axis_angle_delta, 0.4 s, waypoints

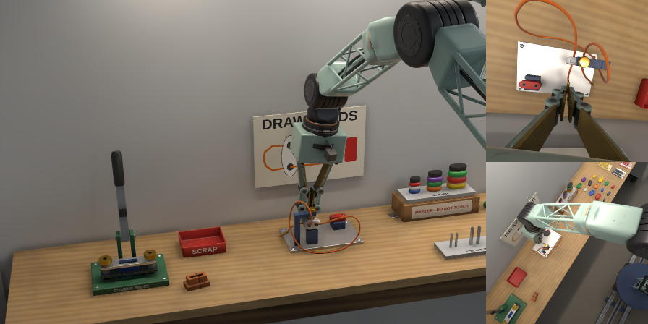R 1013 234 900, 3 13 -99, 0 99 13, 4. Camera -685 736 1846, 89 -18 -41, -21 -98 -3

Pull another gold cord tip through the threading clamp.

position: 0.5 0.0 -1.5; rotation: -0.98 -0.20 -0.01 7.6; gripper: 0.0
